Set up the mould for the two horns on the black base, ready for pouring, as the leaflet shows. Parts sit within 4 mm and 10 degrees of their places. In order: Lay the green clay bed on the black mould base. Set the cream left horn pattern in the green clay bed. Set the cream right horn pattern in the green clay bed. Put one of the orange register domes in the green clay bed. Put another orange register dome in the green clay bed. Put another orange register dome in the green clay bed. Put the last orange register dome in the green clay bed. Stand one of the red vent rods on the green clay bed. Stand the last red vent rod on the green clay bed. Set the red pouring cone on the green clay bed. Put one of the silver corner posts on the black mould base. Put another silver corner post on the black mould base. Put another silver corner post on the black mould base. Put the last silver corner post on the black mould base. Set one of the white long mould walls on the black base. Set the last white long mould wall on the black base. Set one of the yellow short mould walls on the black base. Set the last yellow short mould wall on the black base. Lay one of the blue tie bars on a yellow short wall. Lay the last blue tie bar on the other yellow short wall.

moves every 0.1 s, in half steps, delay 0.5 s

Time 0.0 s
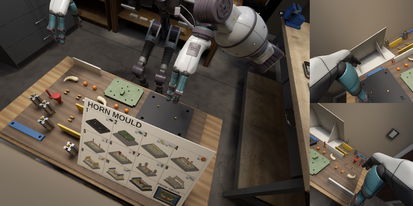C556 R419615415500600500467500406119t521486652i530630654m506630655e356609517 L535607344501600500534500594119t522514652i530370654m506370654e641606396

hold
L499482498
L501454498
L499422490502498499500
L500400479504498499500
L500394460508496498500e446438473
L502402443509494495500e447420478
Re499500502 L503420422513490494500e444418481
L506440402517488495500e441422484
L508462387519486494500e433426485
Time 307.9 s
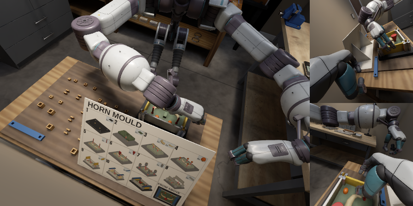C556 R555648335520594528591493460050t521523653i533593655m509593655e442610407 L593635286487599499599514509008t524462633i526421635m509446593e659609387

Rt500481500i491518500m498453460
Rt500481498i490514498m500458450
Rt500486498i493511497m501476458
hold
Rm501497491
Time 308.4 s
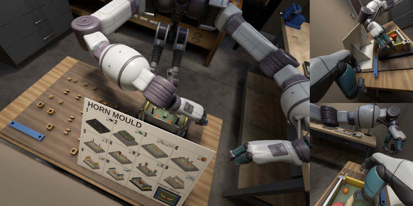C556 R555648335520594528591493460077t521506654i532611656m508596651e442610407 L593635286487599499599514509008t524462633i526421635m509446593e659609387

Rm500500494
Rt500502501i499497501
Rt500505501i499494501m500501497
Rt500508501i499490501
Rt500511501i500490501
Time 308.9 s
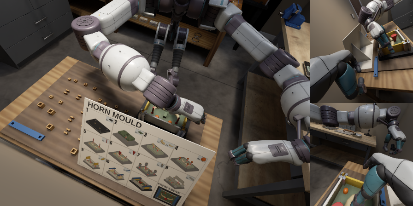C556 R555648335520594528591493460085t521486652i522628653m508554598e442610407 L593635286487599499599514509008t524462633i526421635m509446593e659609387

Rt500512501i500490500
Ri500490500
Ri500489500
Rt500501498i500489495
Rt500504499i501489490
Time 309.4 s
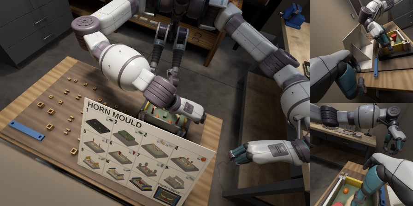C556 R555648335520594528591493460076t521491653i521620655m508555593e442610407 L593635286487599499599514509008t524462633i526421635m509446593e659609387

Rt500508500i502490485
Rt500509499i503491485
Rt501510493i503491490
Rt502511486i501495495
Rt502511482
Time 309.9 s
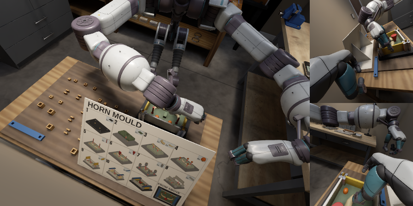C556 R555648335520594528591493460053t521504653i522600650m509555593e442610407 L593635286487599499599514509008t524462633i526421635m509446593e659609387

Rt501510486i500497500
Rt501510492
Rt499500502i500498500
Rt500503501i501494498m500500497
Rt500497499i500499500m500499500
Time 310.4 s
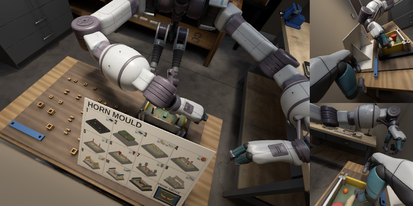C556 R555648335520594528591493460031t523520641i525589635m509555593e442610407 L593635286487599499599514509008t524462633i526421635m509446593e659609387

Rt501501497m500500501
Rt501501498
Rt500502499i500501500
R494496502t501505498i501495498m500500498
R476482505498506501500t500502500i500501500m500500499
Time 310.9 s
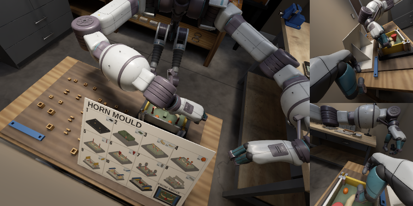C556 R555648335520594528591493460021t524527636i526583634m509554591e442610407 L593635286487599499599514509008t524462633i526421635m509446593e659609387

R452468508498512501500t500502500i500499500
R420466512496520501500i499503501m500500501e425474548
R398472514494526502500e406472564
R384480516494528502500e400474576
R384488516495530504500e410482575
R384488510495530504500e419482577
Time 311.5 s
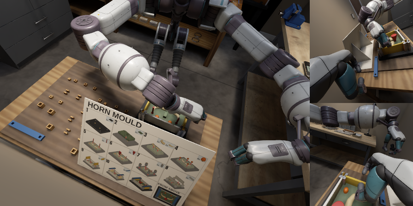C556 R552646335520594527590493457018t525530633i526584634m509554592e437608410 L594635285486599499599514509008t524462633i526421635m509446593e659609387

R386492509495530504500e424482580
R385492508495530504500e433484577
R385496506495530506500e441488574
R384496502497530505500e445488575
R384496502497530505500e452488571
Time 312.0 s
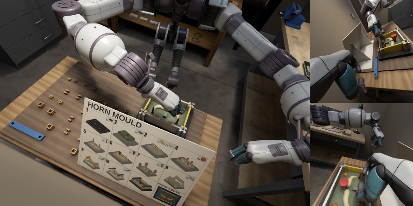C556 R525640339523596517578492437019t524531633i525586635m509554593e414602428 L593635286486599499599514509008t524462633i526421635m509446593e659609387

R384496497495530506500e455492572
R386498497495530506500e463490565
R388500494498530507500
R386498491498532507500
R386502489498532507500
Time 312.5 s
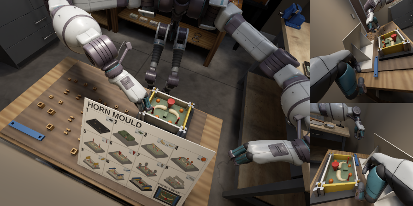C556 R496639340524597507558492419019t524531633i525586635m509554593e398599449 L593635286486599499599514509008t524462633i526421635m509446593e659609387

R387502486496530507500e481496541
R388502484496530507500e484492538
R388504482498530507500
R389504479498532509500
R389514479498532509500
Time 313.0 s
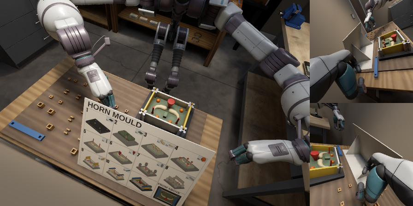C556 R469638339520598499537491407019t524531633i525586635m509554593e392598461 L593635286486599499599514509008t524462633i526421635m509446593e659609387

R391514472498530509500e497496509
R393516470500530508500
R395520469500530508500
R396526469498530509500
R398532466498530509500
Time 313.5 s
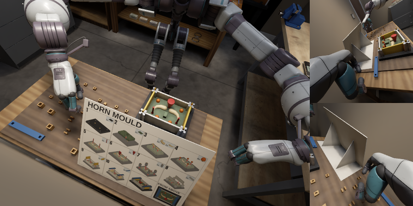C556 R437640334512599492508491401019t524531633i525586635m509554593e388598471 L593635286486599499599514509008t524462633i526421635m509446593e659609387

R401538463500528508500e510502476
R405552464500528506500
R414562465500526506500
R433574472500520506500
R452576479500514506500
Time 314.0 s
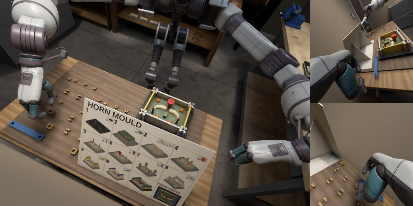C556 R408645327504599490482490402019t524531633i525586635m509554593e388599470 L594635286487599499599514509008t524462633i526421635m509446593e659609387

R475566487e507516483
R491548492
R499522498
R502510501500502500500
R502500499
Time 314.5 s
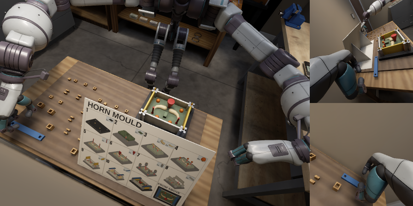C556 R388657320498600490463490408019t524531633i525586635m509554593e390602464 L594635286487599499599513509008t524462633i526421635m509446593e659609387

R502500499500500500500
hold
hold
R500504500
R498516501
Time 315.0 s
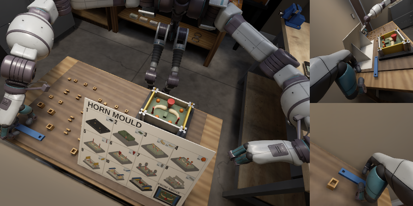C556 R384668318496599490460490409019t524531633i525586635m509554593e391604461 L593635286487599499599514509008t524462633i526421635m509446593e659609387

R498528501
R498530501
R500522500
hold
hold
Rt500501501i500499500
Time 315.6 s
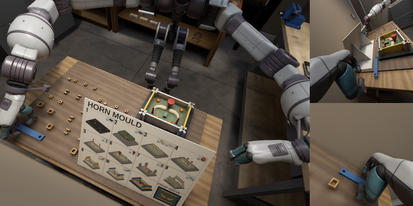C556 R384670318496599490460490409019t524531633i525586635m509554593e391606461 L594635286486599499599514509008t524462633i526421635m509446593e659609387

Rt500504501i501495500
hold
Ri500495500
Rt500502500i500495500
Rt500502500i500495500
Rt500502500i501495500
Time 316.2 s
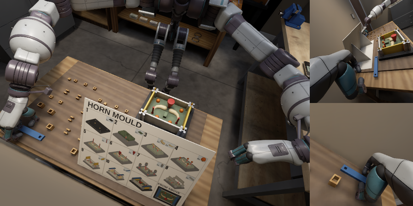C556 R384673318496599490460490409018t524531633i525586635m509554593e392607461 L594635286486599499599514509008t524462633i526421635m509446593e659609387

Rt500503500i500501500
Rt501503499i501496498m500500499
Rt501508497i501492496m500499496
Rt501511495i502487494
R498496501m500500496
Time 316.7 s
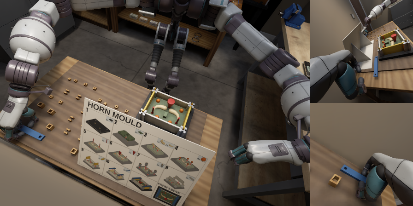C556 R384673318496599490460490409010t524536633i526578635m509554593e391607461 L594635286486599499599514509008t524462633i526421635m509446593e659609387

R500484500t501513495i502487494m500500496
R505456503500498500500m500500496
R516430504500496500500m500500496e496472507
R535414510500488500500i503487494m500500496e493468512
R557414516500480500500e491472519
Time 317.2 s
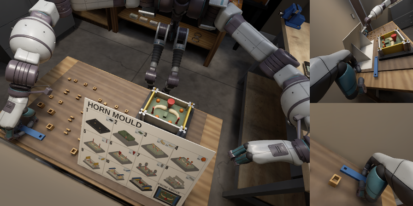C556 R384673318496599490460490409008t524537633i526576635m509554589e391607461 L594635286486599499599514509008t524462633i526421635m509446593e659609387

R573424522500474500500m500500496e490476524
R587438524502470499500e492478523
R596452527502466499500
R601466530502464499500t502513494m500501498
R605474529501462498500
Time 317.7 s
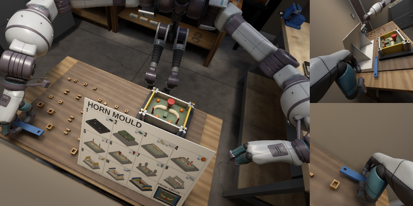C556 R389659320496599490465489407007t524537633i527576635m509554583e390601464 L593635286486599499599514509008t524462633i526421635m509446593e659610387

R605478529501462498500e497496509
R605484529501462498500e500494500
R607490530501462498500e501494498
R607494530501462498500
R607496530500462500500
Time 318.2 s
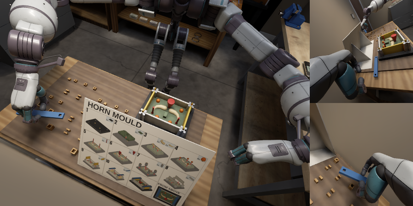C556 R412645326498599490492489401007t524537633i528576635m509555579e388598469 L593635286486599499599514509008t524462633i526421635m509446593e659609387

R607500528500462500500
R607500528501462498500e510502476
R607500530501462498500e511502474
R607502530501462498500e512502471
R607502530501462498500e515504466
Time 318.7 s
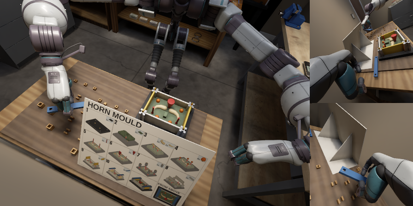C556 R436642333502599490522490403008t524537633i528576635m509555579e388597469 L594635286486599499599514509008t524462633i526421635m509446593e659609387

R607502528501462498500e519500461
R607502528502462499500t503513495i501487494m500501500
R607502528500462500500
R607510530502462499500e528510448
R605510529501462498500e529508450
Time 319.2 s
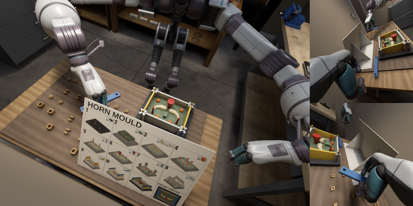C556 R466642341505599491555490417008t524537633i528576635m509555579e391598462 L593635286487599499599514509008t524462633i526421635m509446593e659610387

R598510527501464498500e531510449
R587510524499470498500e528510456
R564514518500478500500
R541514511500486500500
R518514505
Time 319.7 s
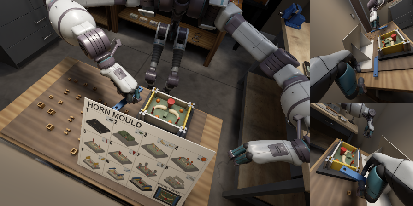C556 R494643348508600494580490441008t525537633i527576636m509556579e397599450 L593635286487599499599514509008t524462633i526421635m509446593e659609387

R505506503501498498500
hold
hold
R499498498
hold
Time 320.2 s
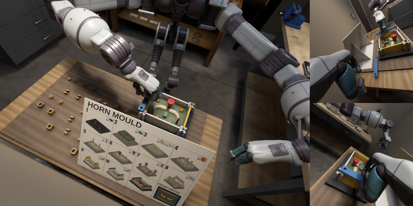C556 R511646353509600495590490458008t525537633i527576636m509556579e402601443 L594635286486599499599514509008t524462633i526421635m509446593e659609387

hold
hold
R502500501501500502500
R504500501504500501500
R504502499504500501500
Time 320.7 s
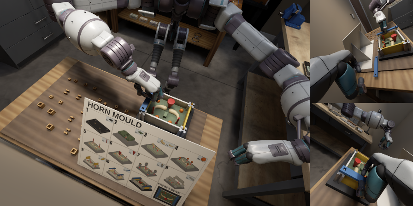C556 R511647353510599496591489459008t525537633i527576636m509556579e402602442 L593635286487599499599514509008t524462633i526421635m509446593e659609387

hold
R500504500
R500506500
R500508500
R500510500
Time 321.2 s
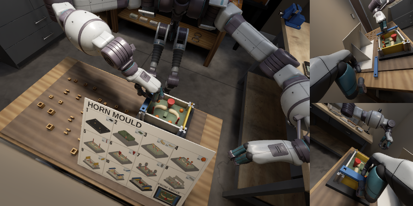C556 R512647353509600498591491459008t525537633i527576636m509556579e403602441 L594635286487599499599514509008t524462633i526421635m509446593e659609387

R500510500
R500510500
R500510500
R500510500
R500508500
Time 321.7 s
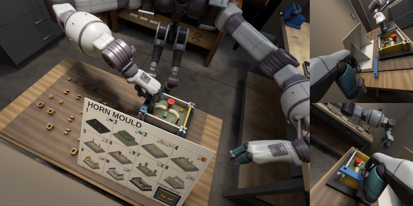C556 R512649353509600498591491459008t525537633i527576636m509556579e403603441 L593635286487599499599514509008t524462633i526421635m509446593e659609387

R500504500
hold
hold
hold
hold
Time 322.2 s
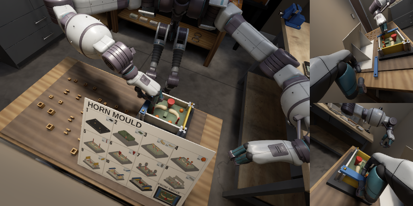C556 R512651353509600498591491459008t525537633i527576636m509556579e403604441 L593635286487599499599514509008t524462633i526421635m509446593e659609387

Rt501507497i501493497
Rt501500500i500499500
Rt500499500i500501500
Rt500499500
Rt500499500i500501500
Rt500498500i500501500
Rt500494501i499506500m500500501
Rt500494500i499509500m500499506
Rt500497499i499507499m500498509
Rt499501499i499503499m500498509
R503488497500504500500t499501500i499501500m500500507
R510468491500510500500m500500505e506476492
R521458479500518500500e514462483
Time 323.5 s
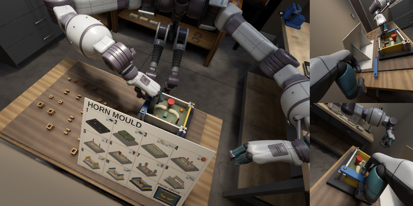C556 R512652353509600498591491459018t525531634i526582636m509556580e403604441 L593635286487599499599514509008t524462633i526421635m509446593e659609387

R532464467500528500500m500500502
R540478459500536500500
R540494459500540500500
R542500458498540501500
R542502458498538501500
